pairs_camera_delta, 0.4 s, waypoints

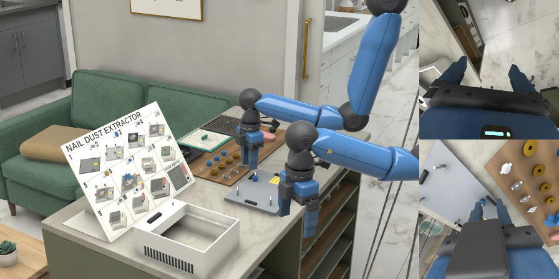R 132 79 1772, 2 92 40, -45 -35 82, 34. L 211 198 1299, 2 91 41, 45 36 -82, 94. Base. Camera 864, -2 -91 -40

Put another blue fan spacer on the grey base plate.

R: position x=-117 y=-24 z=+95 rotation rx=+0.0 ry=+2.7 rz=+0.8 | L: position x=-1 y=+0 z=+1 | base forward=+0 left=+0 turn_left=+0.0
